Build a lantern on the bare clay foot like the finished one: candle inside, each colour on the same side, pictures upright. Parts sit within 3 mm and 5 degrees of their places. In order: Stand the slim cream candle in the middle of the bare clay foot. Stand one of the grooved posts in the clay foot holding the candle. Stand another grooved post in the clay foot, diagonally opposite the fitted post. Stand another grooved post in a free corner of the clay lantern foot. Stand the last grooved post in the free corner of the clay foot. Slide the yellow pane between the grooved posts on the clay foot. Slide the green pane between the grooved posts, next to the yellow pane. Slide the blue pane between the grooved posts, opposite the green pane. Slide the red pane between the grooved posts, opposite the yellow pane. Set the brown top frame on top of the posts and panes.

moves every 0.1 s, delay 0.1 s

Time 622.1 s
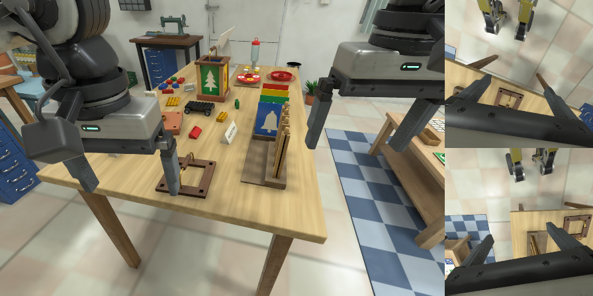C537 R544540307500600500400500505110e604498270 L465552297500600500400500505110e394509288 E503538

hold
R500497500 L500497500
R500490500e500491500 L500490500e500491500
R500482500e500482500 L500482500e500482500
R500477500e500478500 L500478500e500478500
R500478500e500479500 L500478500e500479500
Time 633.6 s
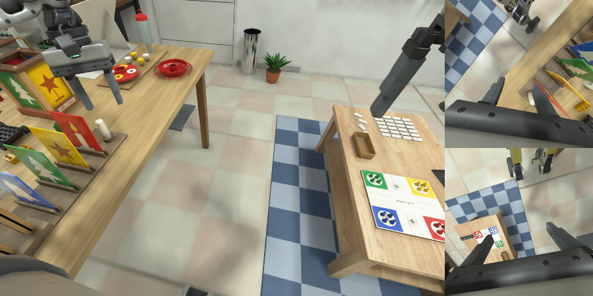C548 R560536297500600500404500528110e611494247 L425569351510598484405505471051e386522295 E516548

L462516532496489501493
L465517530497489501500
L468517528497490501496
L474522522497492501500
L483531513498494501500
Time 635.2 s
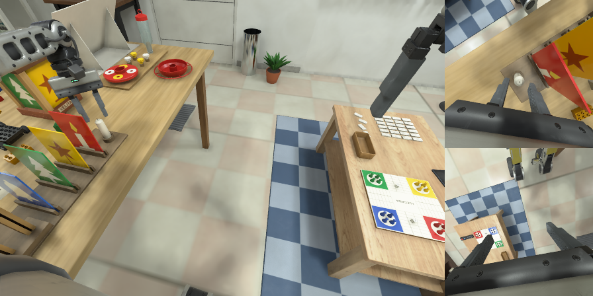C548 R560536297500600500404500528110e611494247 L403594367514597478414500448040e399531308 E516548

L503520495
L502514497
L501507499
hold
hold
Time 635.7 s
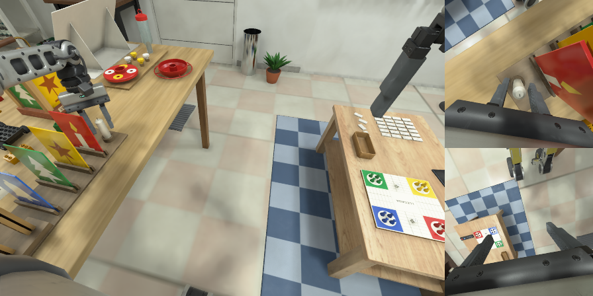C548 R560536297500600500404500528110e611494247 L404603365514597478415500448040e398534307 E516548

L500499500500500500477
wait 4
L500500500500500500495
hold
hold
L500491500
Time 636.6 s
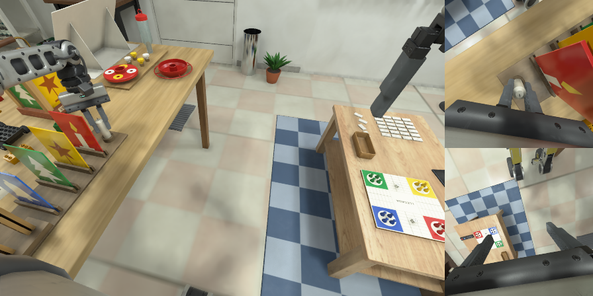C548 R560536297500600500404500528110e611494247 L404603365514597478415500448021e398534307 E516548

L500481500
L501469499
L503460497
L508454492500499500500
L514452486500498500500
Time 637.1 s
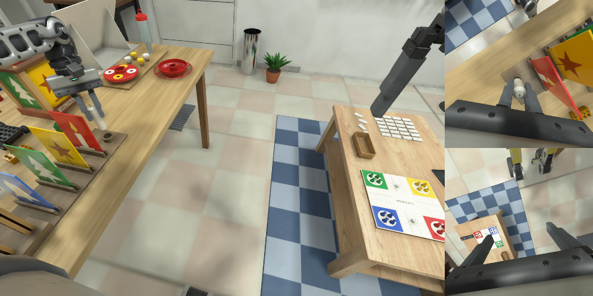C548 R560536297500600500404500528110e611494247 L405588364514597479415501448021e395529305 E516548

L519453480499497500500
L523457476499496500500
L526459474499496500500
L527460473499496500500
L528460473500496499500
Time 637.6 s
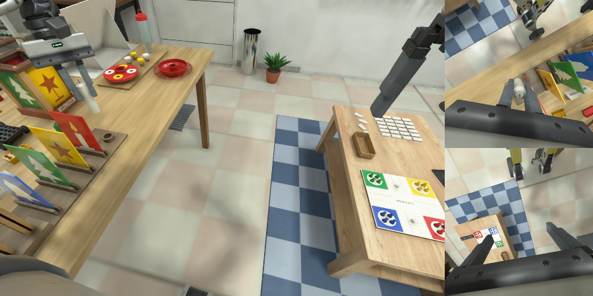C548 R560536297500600500404500528110e611494247 L417564353514597480418500443021e387522297 E516548

L528461473500496499500
L528461473499496499500e499488497
L528461474499496500500
L525466476499497500500
L520473480499497499500
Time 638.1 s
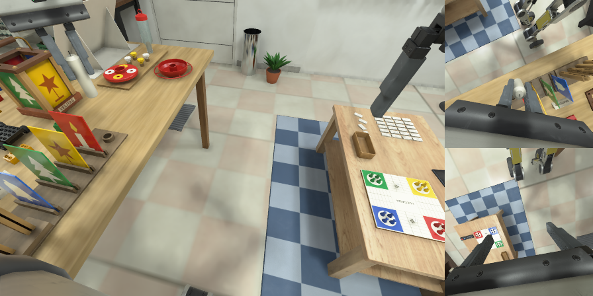C548 R560536297500600500404500528110e611494247 L432542338515597481423500437021e385517293 E516548

L513487487
L507499493
L503504497
hold
L500501501500499500500
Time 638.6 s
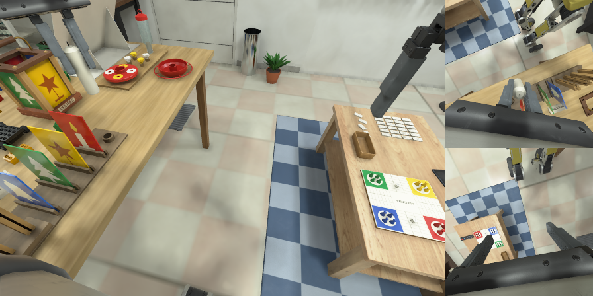C548 R560536297500600500404500528110e611494247 L437538333517597481424500435021e385515293 E516548

L500500501
hold
hold
B497500496
B492500490
B487500483
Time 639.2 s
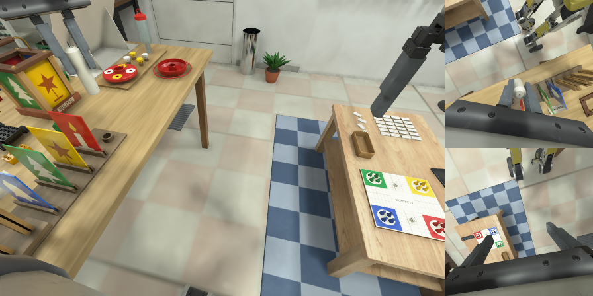C548 R560536297500600500404500528110e611494248 L437538333517597481425500434021e385515293 E516548

B482500477
B476501470
R500500499 L501500500 B471501463
B467501457
R501500499 B463502451
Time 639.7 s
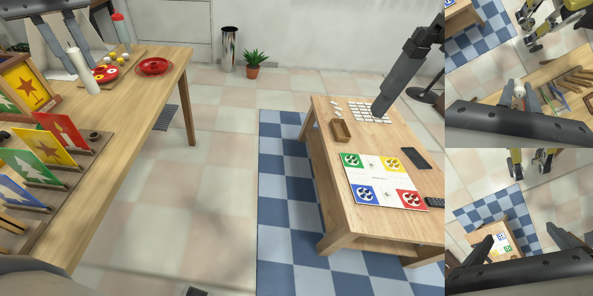C548 R560536297500600500404500528110e611494251 L437538333517597481425500434021e385515293 E516548

B458502446
B454503441
L500499499 B451503436
B448503432
L500500500500501500500 B445503428
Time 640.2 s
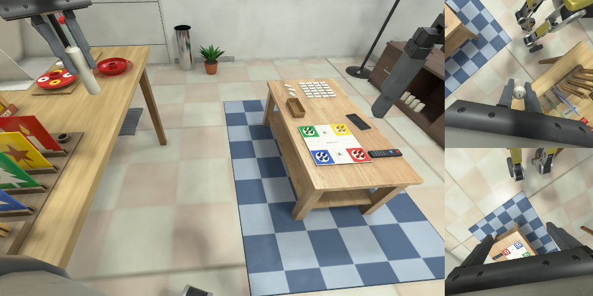C548 R560536297500600500404500528110e611494247 L437538333517597481425500434021e385515293 E516548

R500499499 B442504424
B439505421
L500500500 B438505420
B437505418
B436505417
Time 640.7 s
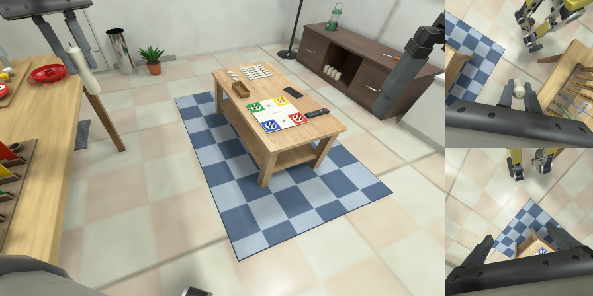C548 R560536297500600500404500528110e611494247 L437538333517597481424500435021e385515294 E516548

R500500500 B436505416
B436505416
B436505417
B437505418
B438505419
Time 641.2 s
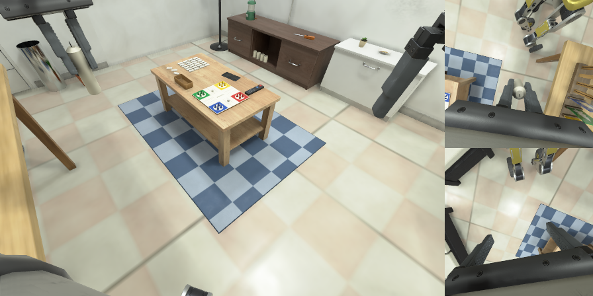C548 R561536297500600500404500528110e611494254 L437538333516597481424500435021e384515294 E516548

B440504422
B443504425
B445504428
B448503432
R499500500 L499500500 B451502437
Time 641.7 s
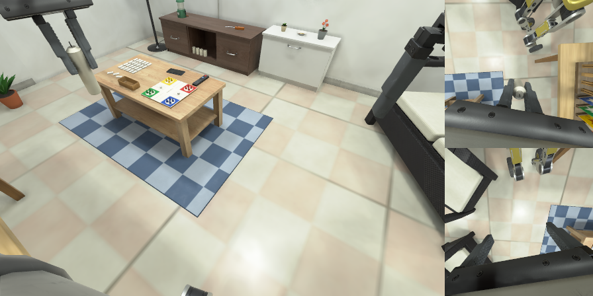C548 R561536297500600500404500528110e611494253 L437538333516597481424500435021e384515294 E516548

B455502442
B459502446
R499500501 L499500500 B463502452
B468502458
B473501464
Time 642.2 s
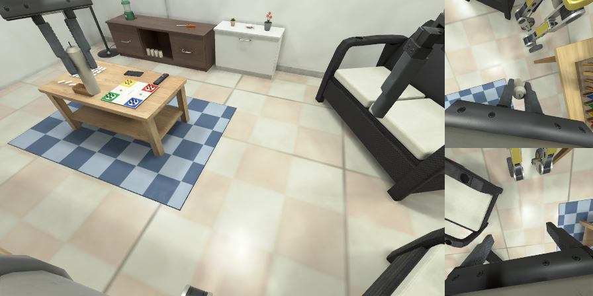C548 R560536297500600500404500528110e611494247 L437538333516597481424500435021e385515294 E516548

B478500471
B482500478
L499500500 B487500484
R499500501 L498501500500499500500 B493500491
B497500499
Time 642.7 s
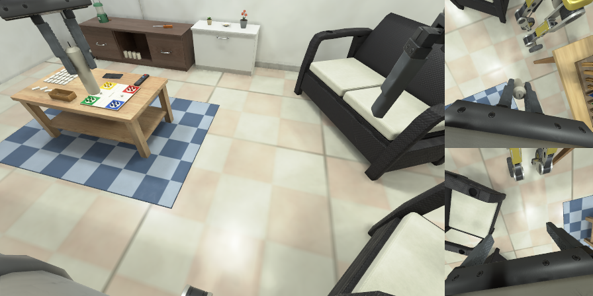C548 R560536297500600500404500528110e611494248 L437538333517597481424500435021e385515294 E516548

B493500510
B483500524
B472499538
R498499498 L498498497 B463498550
B457498559
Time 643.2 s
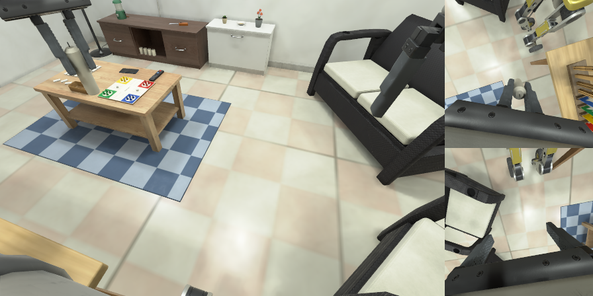C548 R560536297500600500404500528110e611494247 L437538333517597481425500434021e385515293 E516548

R499500500 L499499499 B452497566
B448497571
B446496574
L500500499 B448496573
B451497569
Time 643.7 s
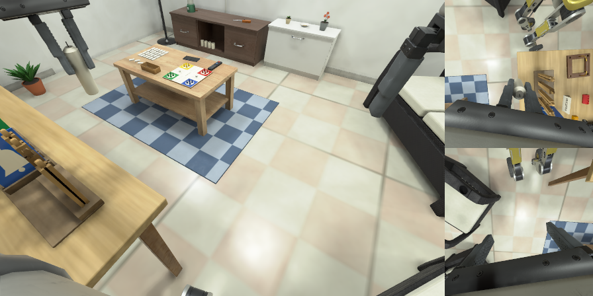C548 R560536297500600500404500528110e613494247 L436538333517597481425500434021e388515299 E516548

B455498562
B462498553
R501500500 B470498543
L502500502 B479499530
L502500502 B489500516
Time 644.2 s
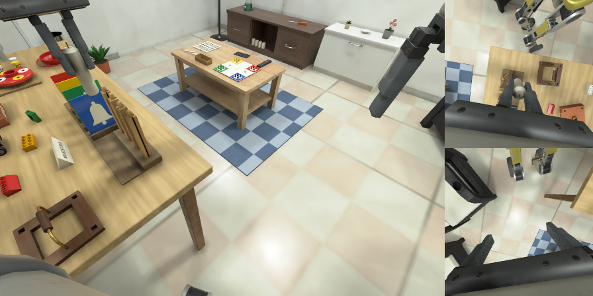C548 R560536297500600500404500528110e611494248 L436538333517597481425500434021e385515293 E516548

R501500500 L502500502 B497500508
B501500516
L500501500 B501500533
R498500501 B500500550
L498500499 B499500561
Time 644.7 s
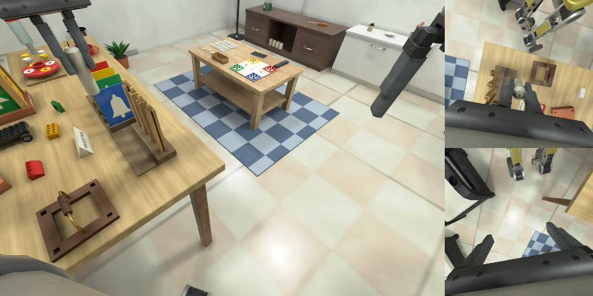C548 R560536297500600500404500528110e611494245 L437538333516597481425500434021e386515295 E516548

B499500565
B500500563
B500500555
B500500541
B500500524
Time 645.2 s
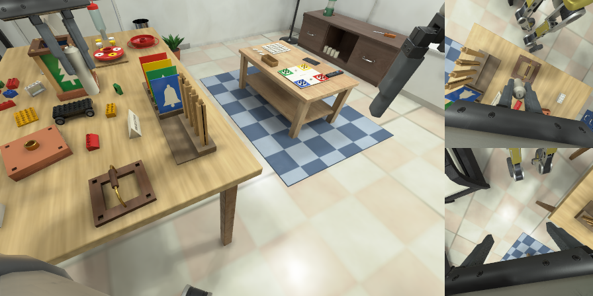C548 R560536297500600500404500528110e611494246 L437538333517597481425500434021e386515295 E516548

R501500499 B502500511
R502500499 L501500501 B510500514
R501500500 B522501529
B534502546
R498501503 L499501502 B543502558
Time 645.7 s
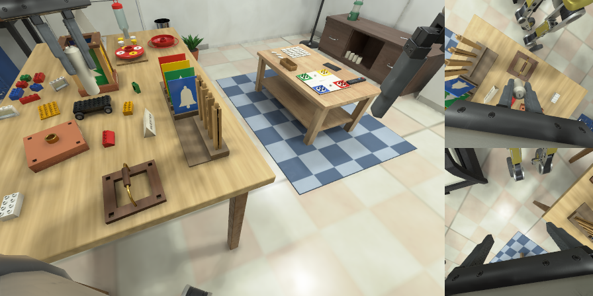C548 R560536297500600500404500528110e611494244 L437538333517597481424500434021e386515294 E516548

L499500500 B547502564
R500500501 B546503563
B541503556
B532502544
L500500499 B520500528
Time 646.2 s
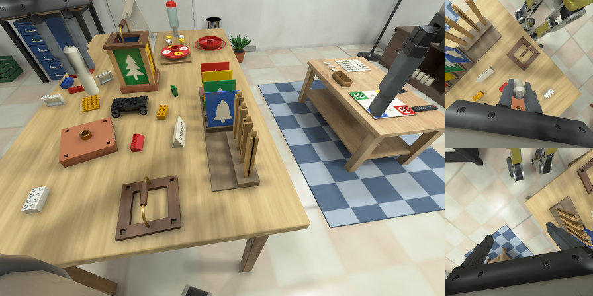C548 R560536297500600500404500528110e611494247 L436538333517597481425500434021e385515293 E516548

B507500511
R501499497 L501499499
hold
hold
hold
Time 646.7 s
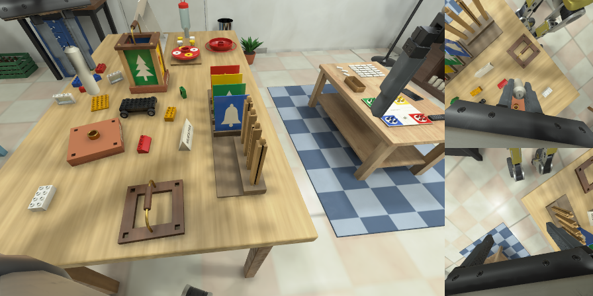C548 R560536297500600500404500528110e611494248 L437538333517597481424500434021e385515293 E516548

hold
L500499500
L498496501500499500500
L496494503500498500500
L490502508500495500500
L484514512501491501500
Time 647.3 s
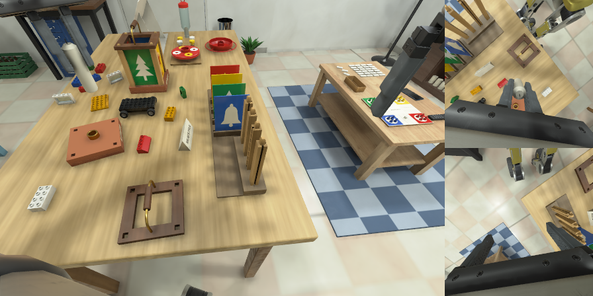C548 R560536297500600500404500528110e611494247 L436537333517597481426500433021e385515293 E516548

L477525517501487501500
L473531520501485501500
L471534522501484501500
L471534522501484501500
L471534522500484500500e496504493
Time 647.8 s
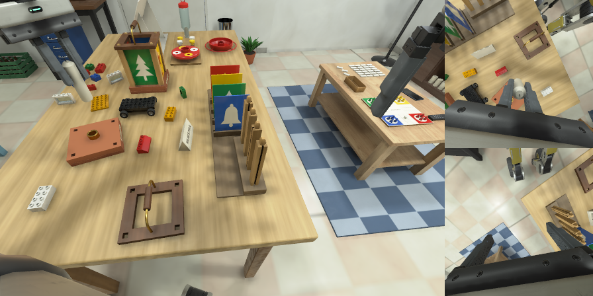C548 R560536297500600500404500528110e611494247 L424550343520597486443500418021e382520289 E516548

L471534522501483500500
L471533523501483500500
L471534522500484500500
L471534522500484499500
L472534522501484499500
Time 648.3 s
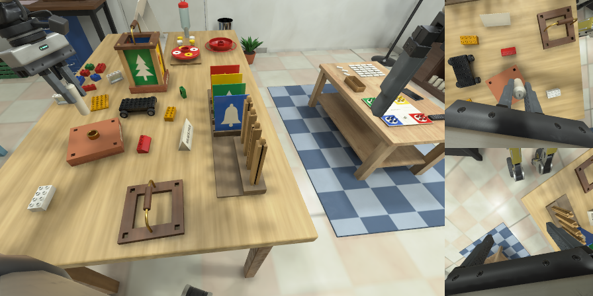C548 R560536297500600500404500528110e611494247 L407569355523597493472500404021e381522288 E516548

L476532519501487500500
L482529514500490500500
L491524508
L497518503500498500500
L500510500
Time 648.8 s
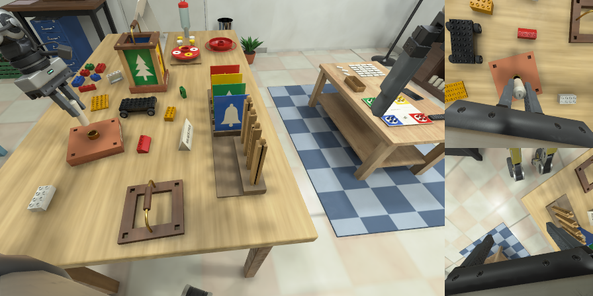C548 R560536297500600500404500528110e611494247 L396585364525597498493500400021e384526293 E516548

hold
hold
hold
hold
L501506500
L501512500501500499500
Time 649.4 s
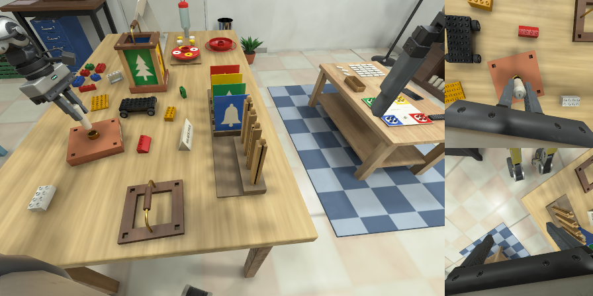C548 R560536297500600500404500528110e611494247 L396588364525597498493500400021e384527293 E516548

L500516500
L500516500
L500515500
L500513500
L500508500
